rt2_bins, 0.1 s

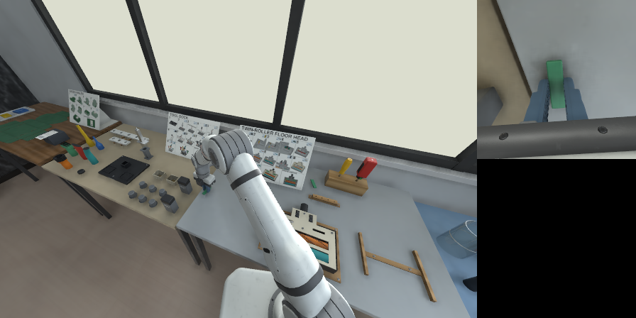R 538 405 19, 0 0 -100, -41 -91 0, 17. Base. Camera 7 161 735, 74 9 -66, 12 -99 0

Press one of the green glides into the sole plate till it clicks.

0 124 117 134 128 129 118 254 128 128 128
